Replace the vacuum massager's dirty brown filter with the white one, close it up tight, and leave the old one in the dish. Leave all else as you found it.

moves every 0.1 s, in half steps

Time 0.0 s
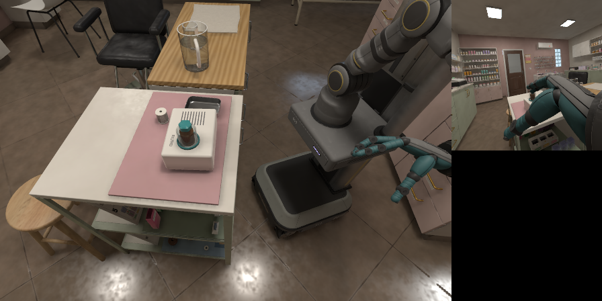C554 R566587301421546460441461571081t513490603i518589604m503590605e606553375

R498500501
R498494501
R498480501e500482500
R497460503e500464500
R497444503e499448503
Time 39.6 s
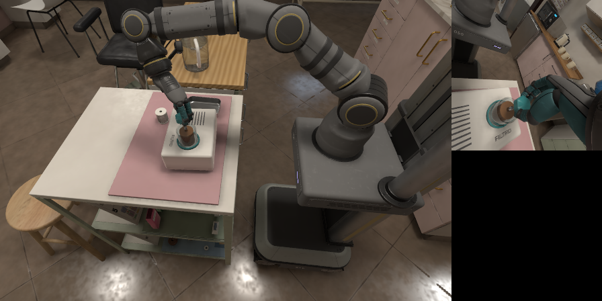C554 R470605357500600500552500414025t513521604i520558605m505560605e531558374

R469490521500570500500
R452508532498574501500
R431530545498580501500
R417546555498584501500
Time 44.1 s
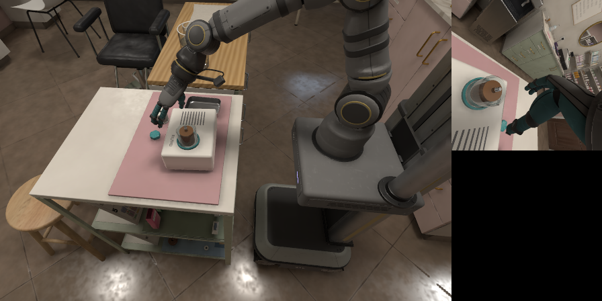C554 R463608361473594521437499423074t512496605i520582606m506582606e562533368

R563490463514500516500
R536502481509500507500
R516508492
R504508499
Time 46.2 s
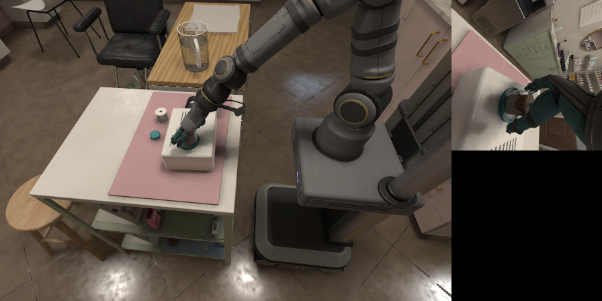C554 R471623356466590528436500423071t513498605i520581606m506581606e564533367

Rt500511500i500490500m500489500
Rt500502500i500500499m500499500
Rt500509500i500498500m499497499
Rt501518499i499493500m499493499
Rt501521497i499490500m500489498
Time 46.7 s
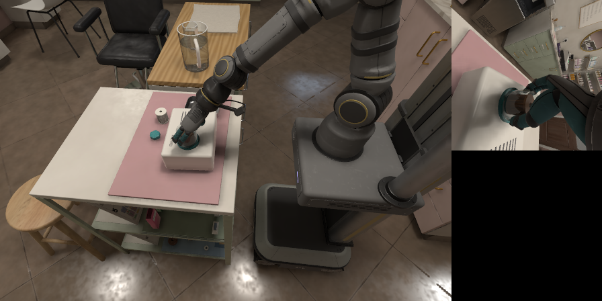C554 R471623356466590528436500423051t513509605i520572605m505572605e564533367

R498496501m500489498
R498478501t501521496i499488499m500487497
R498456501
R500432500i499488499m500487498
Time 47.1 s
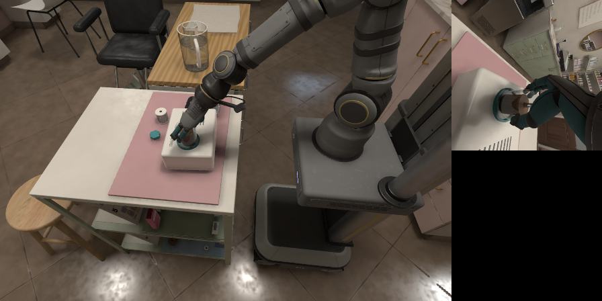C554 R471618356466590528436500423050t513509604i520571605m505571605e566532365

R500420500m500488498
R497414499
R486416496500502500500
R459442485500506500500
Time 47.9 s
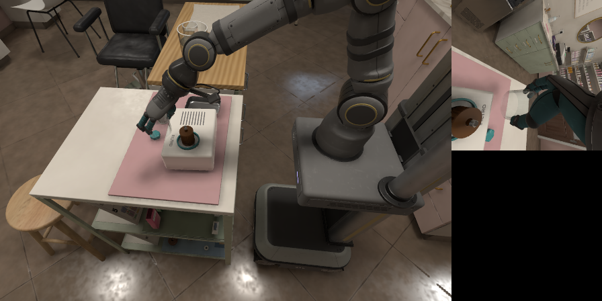C554 R454606349470590531429500430050t513508604i520571605m505571605e560533363

R388562448501518502500
R396574452501516502500
R406586457501516502500
R424602465501512502500
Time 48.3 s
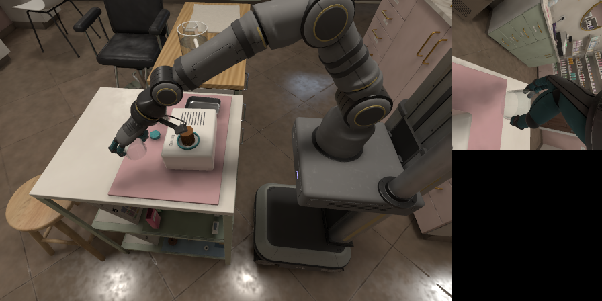C554 R436619341473590534422501437050t513508604i520571605m505571605e541544357

R442610474501510502500
R465602485
R483584493
R496554499
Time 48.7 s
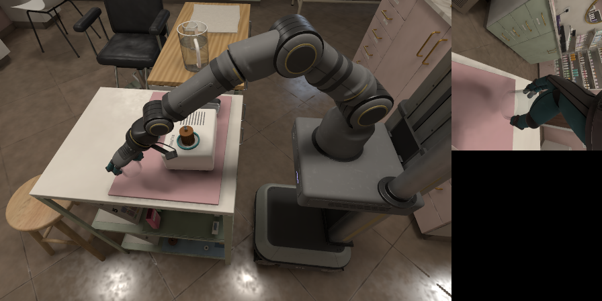C554 R430634338474590535420501440050t513508604i520571605m505571605e530556351

R500532500
hold
hold
hold
hold
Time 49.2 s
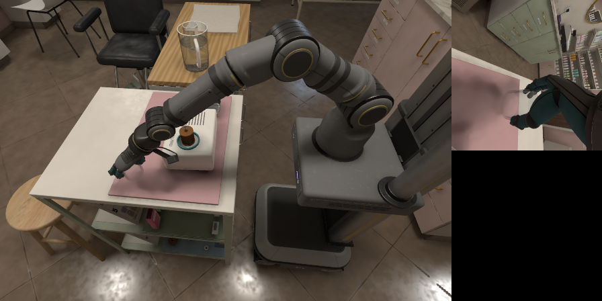C554 R430638338474590535420500440050t513508604i520571605m505571605e529558350

R501514504t500519498i499490500m500490499
R503526503t499517498i499491500m500491499
R503534503t500516499i499492500
R503528501t500515499m500492499
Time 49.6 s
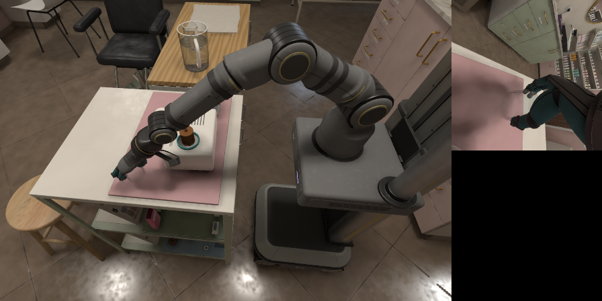C554 R430643338474590535420500440051t512508605i520571606m505571605e528559350

Rt501515499i499494500
Rt501514499m500493499
R500500500
hold
Rt501513499
Rt501510499i500496499m500495499
Rt500503500i500499500m500498500
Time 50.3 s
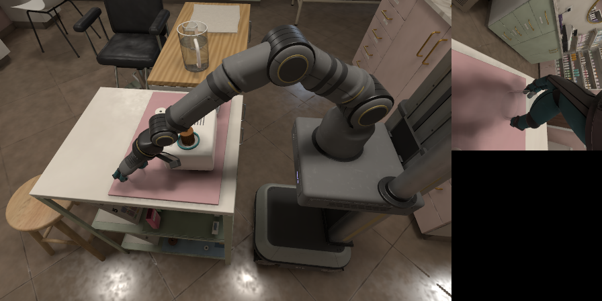C554 R430644338474590535420500440052t512507604i520571605m505571605e528560350

R501500502500498500500t500499500i500501500m500501500
R501498502t500499500i500501500m500501500
R501494502500500500500t500499500i500502500m500502500
R501476502t500498500i500503500m500503500
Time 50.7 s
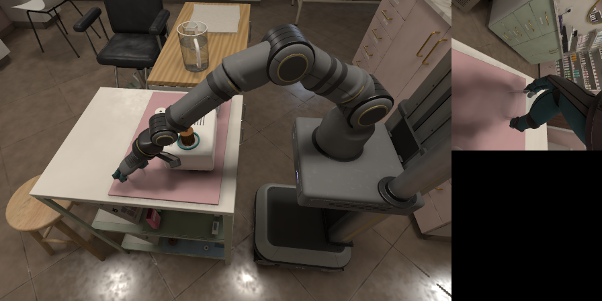C554 R430644338474590535421500439056t511505604i520573605m505573606e528560350

R501454502t500494500i500506500m500506500
R508422506t501492500i500507500m500508500
R521402512498498501500t501494500
R546396522497492499500
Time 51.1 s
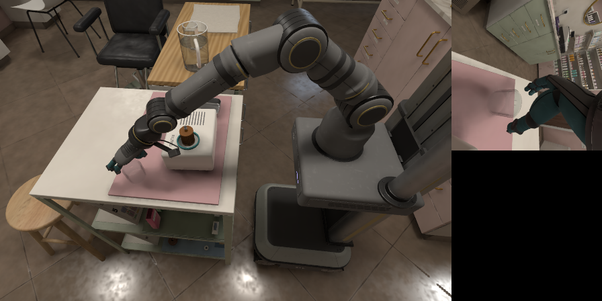C554 R432630339473590534421499439071t512498605i520580606m505581606e532554352

R569404533497488499500
R587416543499486498500
R597424546499484498500
R602430549499484496500
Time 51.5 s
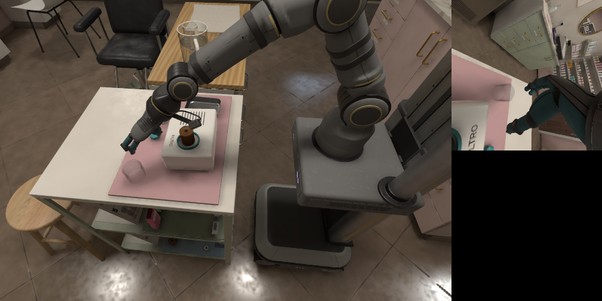C554 R447616346470590531426499432071t512497605i520581605m505581606e546541362

R605434550499482496500e606448537
R605442550499482496500
R601452547499482496500
R584478538499486496500
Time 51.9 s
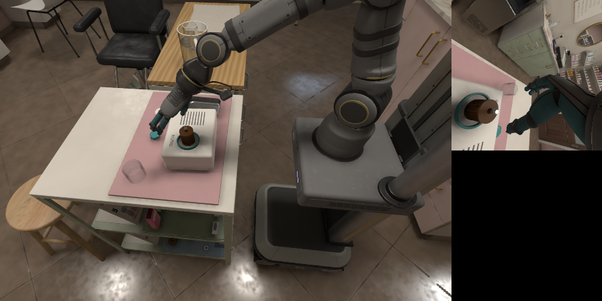C554 R465606354468591528434500425071t512497605i520581605m505581606e565532366

R561504527499490498500
R533518516
R514516510
R504508505
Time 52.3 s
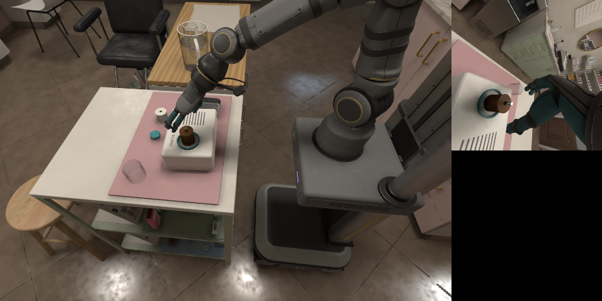C554 R471608356468591526436500423071t512497605i520581605m505581606e571530363

R501504502
hold
hold
hold
R500520500t500505500i500496500m500496500
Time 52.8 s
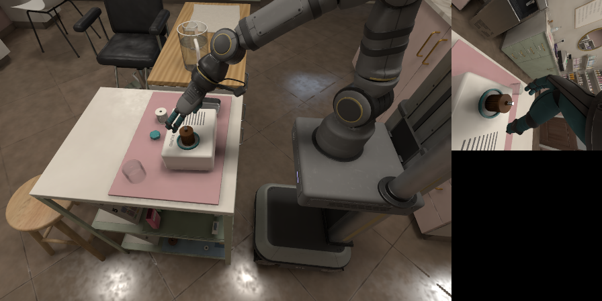C554 R471608356468591526436500423071t512497605i520580605m505581606e571530363

R500540500
R502558499t500504500i500496500m500495500
R502560499t500504500i500496500m500495500
R500552500t500504500i500496500m500495500
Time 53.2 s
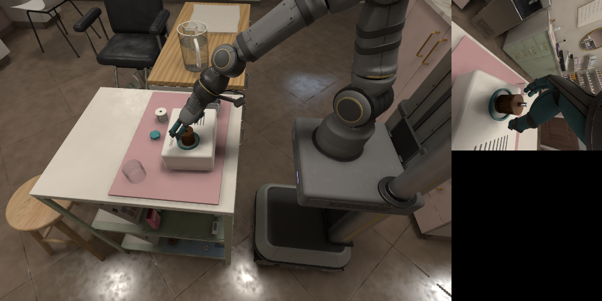C554 R471618356468591526436500423059t513503605i520575605m505575606e567532367

R500540500i500499500m500499500
R500522500t500501500i500499500m500499500
R500510500t500502500i500499500m500498500
Rt500507500i500496500m500496499
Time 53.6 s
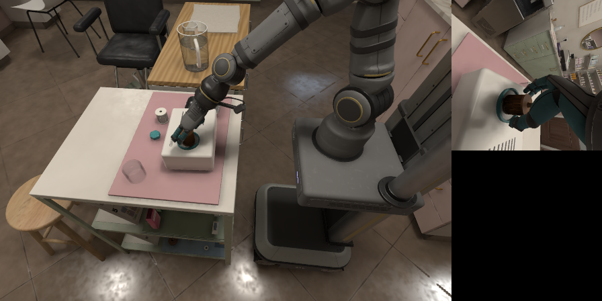C554 R471622356468591526436500423054t513506605i520573605m505573605e565533371

Rt500502500i500499500m500499500
Rt500499500
Rt500502500i500498500m500497500
Rt500508500i500492500m500491500
Rt500511500i500489500m500488500
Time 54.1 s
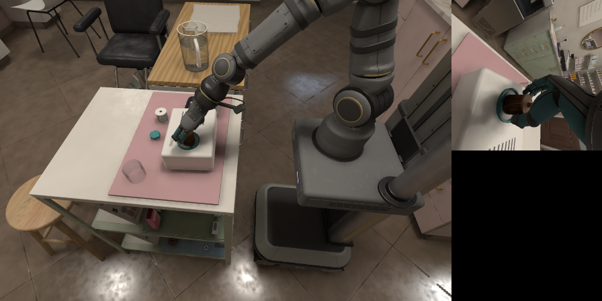C554 R471622356468591526436500423041t513513605i520567606m505566605e565533371

Rt500502500i500499500m500499500
Rt500506499i500498499m500498499
Rt501511498i500496499m500495498
R501496502t501514497i500493499m500492498
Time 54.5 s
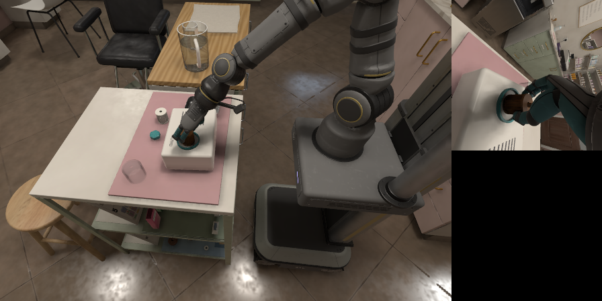C554 R471622356468591526436500423034t513517604i520564605m505564605e565533371

R501478502i500493499
R499456503i499493499m500492498
R499432503
R499420503t500510498i499495499m500494499
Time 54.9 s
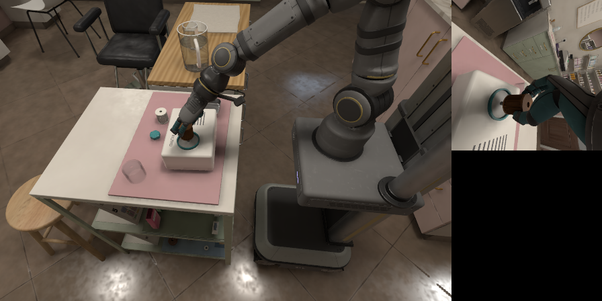C554 R471614356468591526436500423034t513517604i520563605m505563605e568531367

R500414506t500509499i500496500m500495499
R500418519499504498500
R502446548499512498500
R505480581499520498500t500511498i499495499m500494499
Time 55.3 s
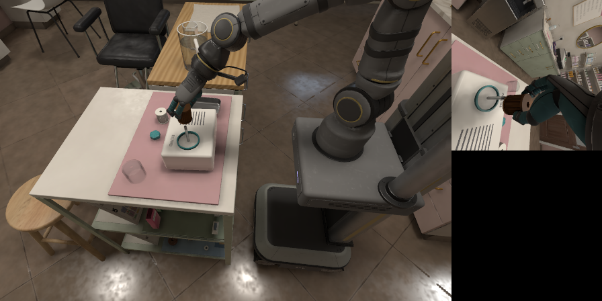C554 R472602361470591527433500426034t513517605i520563605m505563605e573530360

R508514606500526500500
R509536616500528500500
R508550620500530500500t501509498i500496499
R509558622500530500500
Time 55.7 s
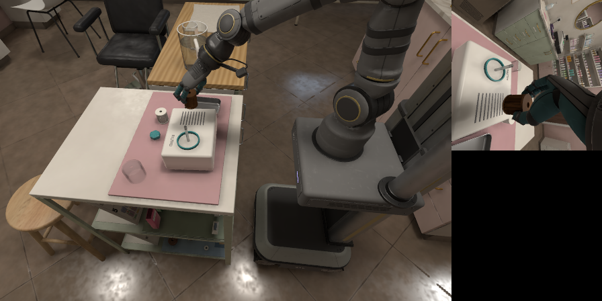C554 R474608381475591532422500438034t513517604i520563605m505563605e572530364

R509562622500532500500t501510498
R510564619500532500500t501512498
R509568616500530500500t501513497i499495499m500494498
R508572607502526499500t501514497m500493498
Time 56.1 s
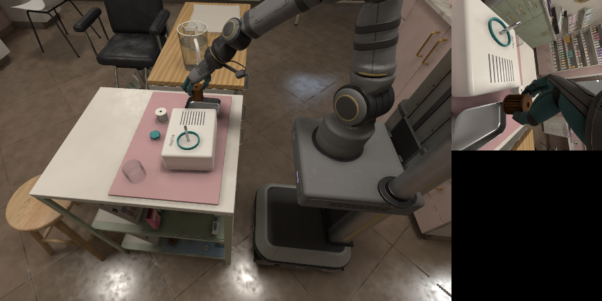C554 R476619402481592535411500454033t513517604i520563605m505563605e568533374

R507570585502520499500
R505562556502514499500i499494499
R501544527
R501528510500504500500
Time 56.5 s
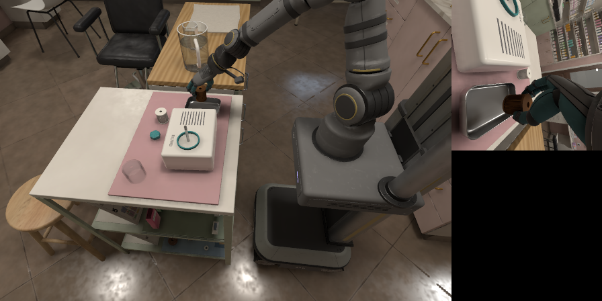C554 R477630411484591537408500461033t513517604i520563605m505563605e565538384

hold
R500504500
hold
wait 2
R501516502
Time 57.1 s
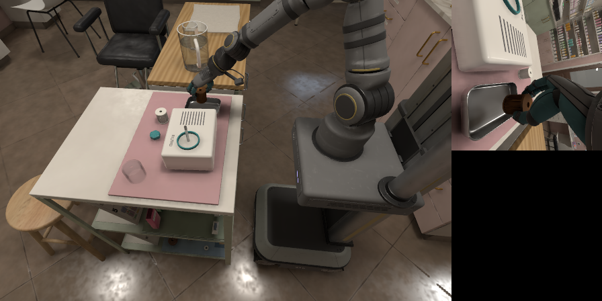C554 R477631411485591537408500461033t513517604i520563605m505563605e565538386

R503532501t500512497
R504546501
R504550501
R504542501501500502500
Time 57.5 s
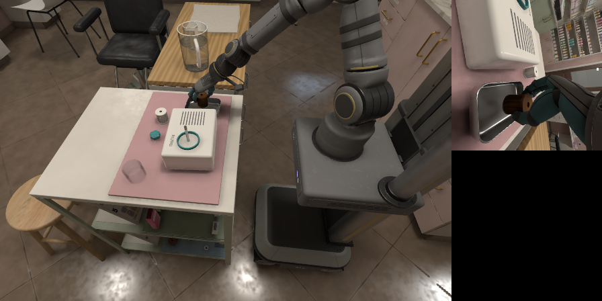C554 R477636412485592537408500461033t513517604i520563605m505563605e565542392

R502532499
R500518500
hold
hold
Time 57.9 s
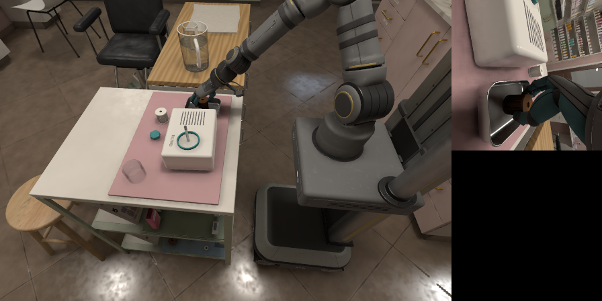C554 R478642412484591538408500461033t513517604i520563605m505563605e566546397

hold
Rt500509499i500496500m500495499
R500498500500498500500t500503500i500499500m500498500
Rt500499500i500501500m500501500
R500494500500500500500t500499500m500501500
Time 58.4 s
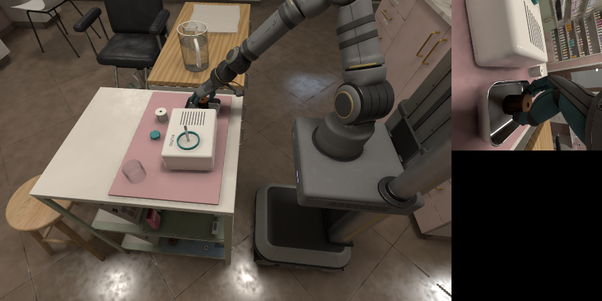C554 R478642412484591537408500461036t513516604i520563605m505564606e566546397

R500478500t500499500i500502500m500502500
R496460499t500498500i500503500m500502500
R481438494497494499500t500494500i500506500m500506500
R459424487497486497500t500490500i500509500m500509500
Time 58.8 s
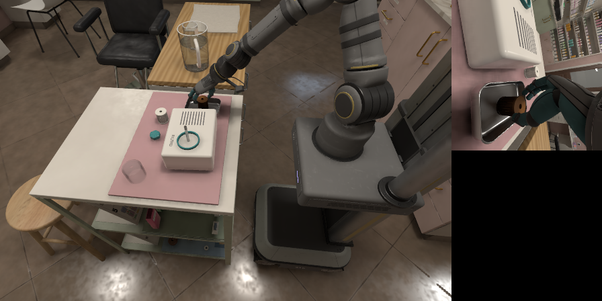C554 R477636411484591537408500461042t513513604i520567605m505567606e565542392

R428430477494474496500t500492500i500507500
R406450467494466496500
R392472464494462494500
R387486463494460494500
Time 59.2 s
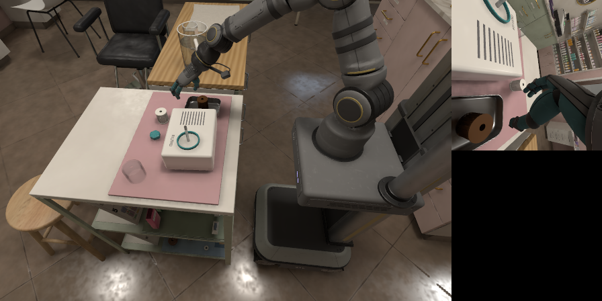C554 R462626406480593530417500444056t513505604i520574605m505574606e555542386

R387498463494460494500
R396510464492464496500
R421524475495472498500
R450532484496484499500
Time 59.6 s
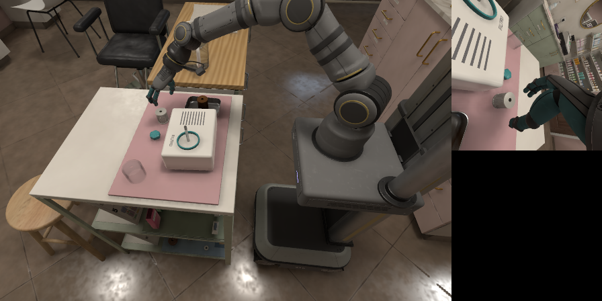C554 R446627401478595522430501429057t513505604i520574605m505574606e541555388

R476528493498492501500
R490518497
hold
hold
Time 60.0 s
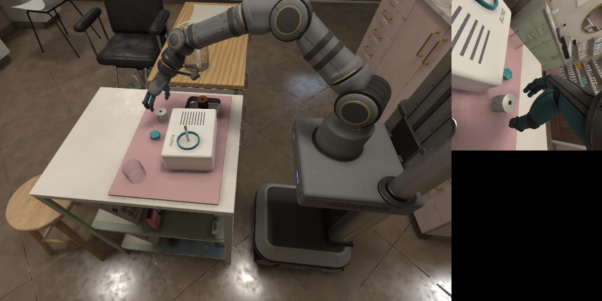C554 R441631399477595520434500425057t513505604i520574605m505574606e537560389

hold
hold
R501518497
R500536494
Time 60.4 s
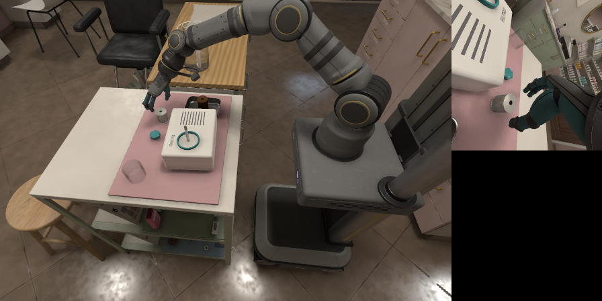C554 R441633399477595520434500425057t513505604i520574605m505574606e537560389

R502554493
R500556494
R501550497
R499536498
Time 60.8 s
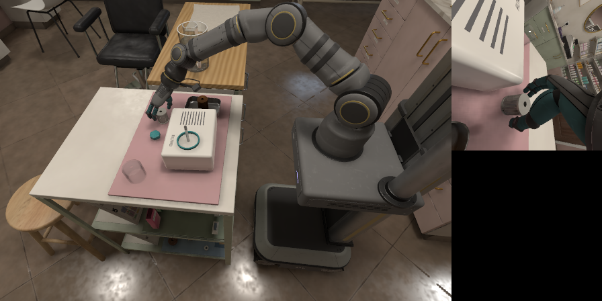C554 R441642398477595520434500425057t513505604i520574605m505574606e536564391

R500520500
R500508500
hold
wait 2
Rt500504500i500497500m500497500
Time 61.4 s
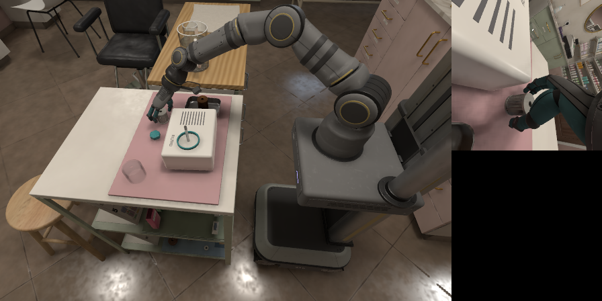C554 R441644398477595520434500425057t513505604i520574605m505574606e535565391

Rt500509500i500491500m500492500
Rt500513500i500487500m500488500
Rt500504500i500495500m500494500
Rt500505500i500498500m500498499
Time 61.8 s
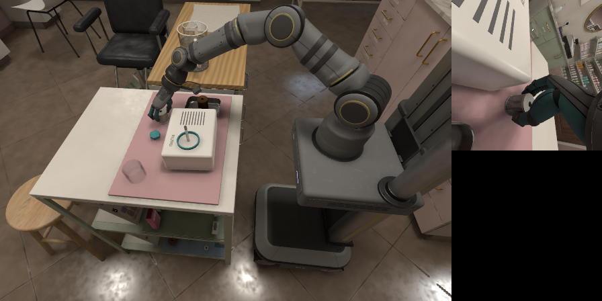C554 R441644398477595520434500425037t513515605i520564605m505564606e535565391

Rt500509499i499497500m500497499
R500496500t501512498i499494499m500495498
R500478500
R502456499t501511498i499493499m500493499
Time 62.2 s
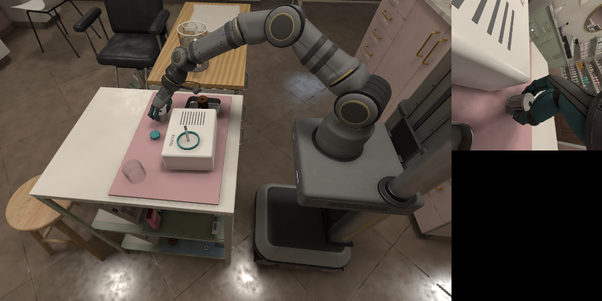C554 R441643398477595520434500425034t513517604i520563605m505564605e535565391

R503422497
R507398491t501512498
R514382480
R525382468
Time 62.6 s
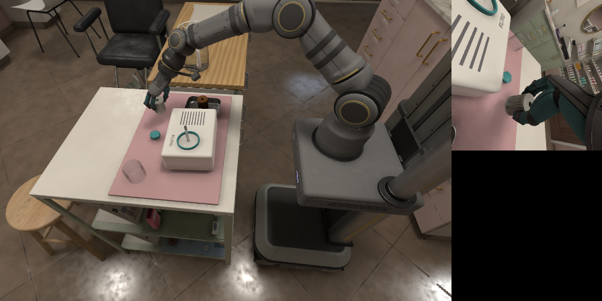C554 R442630397477595520434500425034t513517604i520563605m506563605e539557388

R536392451500498500500t500513497i500493499
R548404437
R559424420500498500500
R568444410500498500500
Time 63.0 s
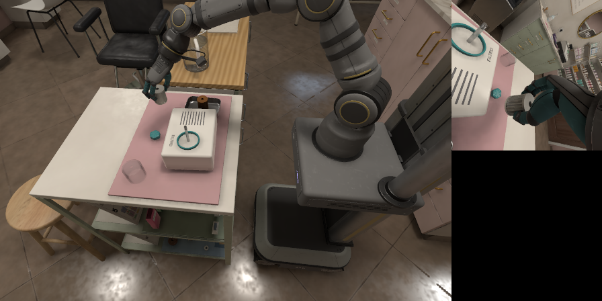C554 R449610386476595520434500425033t512517604i520562605m506563605e549544381

R572460404
R574468402499496498500
R573472400
R570478405
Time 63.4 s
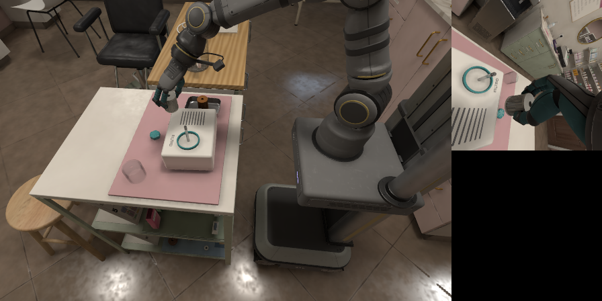C554 R460604371476595520435500424033t512517604i520562605m506563605e562534370

R559488420
R545498440499498498500
R526506465
R512508485
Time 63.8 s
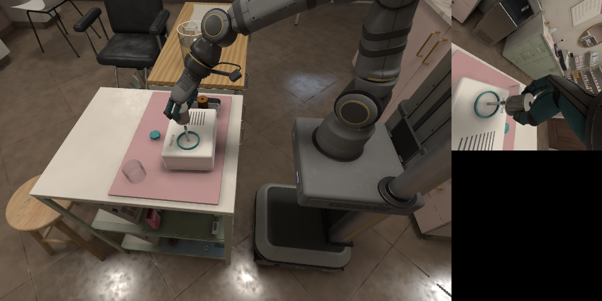C554 R470602357476595520436500423033t512517604i520562605m506563605e570531362

R503506497t502513498m499493498
R500504500
hold
hold
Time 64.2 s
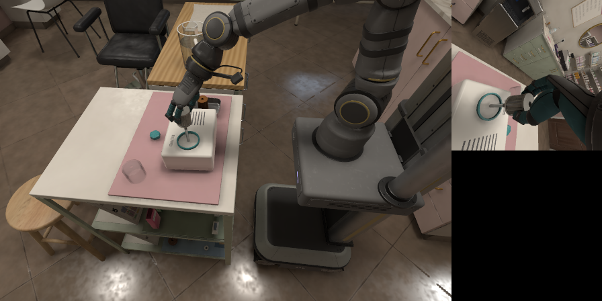C554 R471603356476595520436500423033t513517605i520562605m505563605e570531362

hold
R501508502498500501500
R501516502496500501500
R501520502
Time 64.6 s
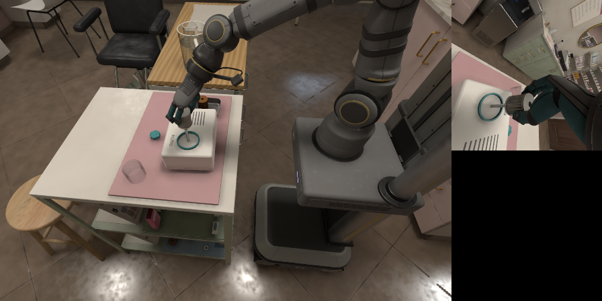C554 R471605356476595519436499423033t513517605i520562605m505563605e570531362

R501520502
R501524502
R500532500
R498542501
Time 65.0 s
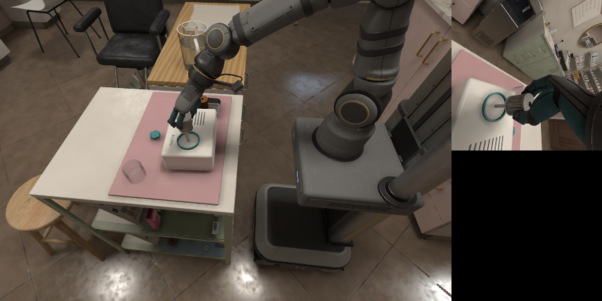C554 R472609356476595518436499423033t513517605i520562605m505563605e568531364

R498550501
R501554502
R501552502
R500544500
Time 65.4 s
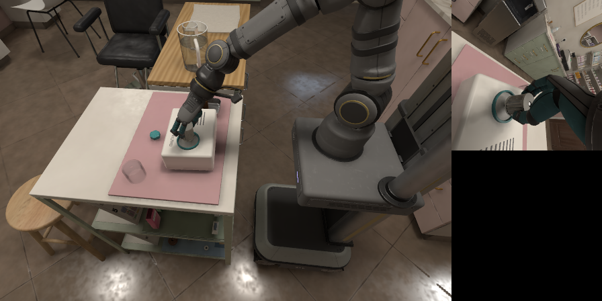C554 R471619356476595518436499423033t513517605i520562605m505563605e564532367

R500536500
Rt500513497
R501508502
hold
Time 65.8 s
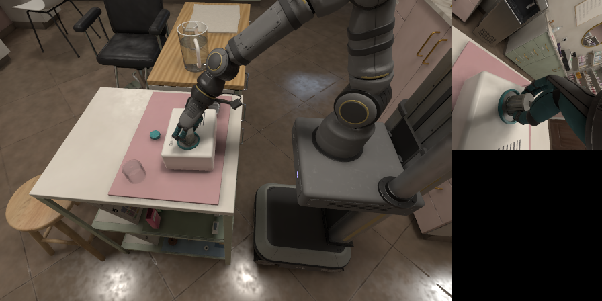C554 R471623356476595518436499423033t513517605i520562605m505563605e562534369

hold
R498500501500498500500t500510498i499495499m500495499
Rt500503500i500498500m500498500
R498498501t500499500i500501500m500501500
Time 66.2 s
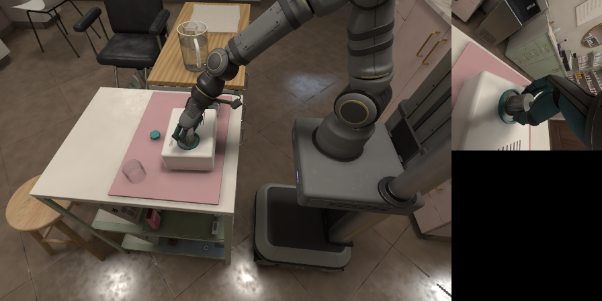C554 R471623356476595518437499422035t512516605i520563605m505563606e562534369

R501494502500502500500t500499500m500501500
R501476502t500499500i500502500m500502500
R498454501t500498500i500503500m500502500
R490426497501502502500t500494500i500506500m500505500
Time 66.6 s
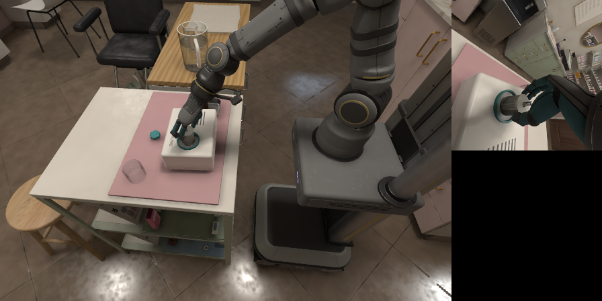C554 R471619356476595518436499423038t512515605i520565605m505566606e564533368

R478412491501504502500t500489500i500510500m500510500
R447436476503508503500t500485500i500514500m500515500
R415474462506514504500t500486500i500512500m500513500
R394514452508516506500
